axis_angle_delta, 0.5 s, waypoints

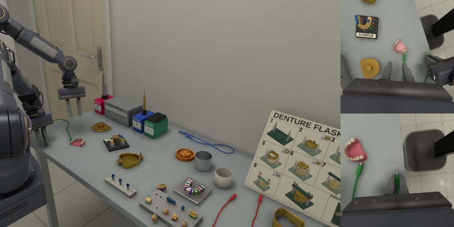R 336 194 14, 0 -29 -96, -100 1 0, 11. L 481 162 118, -12 -27 -95, -92 40 0, 28. Base. Camera -120 -838 647, 72 55 -42, 62 -78 5

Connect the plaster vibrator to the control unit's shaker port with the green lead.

right position: 0.1 -0.3 1.8; rotation: -0.17 -0.98 0.05 0.3; gripper: 0.0
left position: 0.1 0.0 0.0
base: 0.0 0.0 0.0
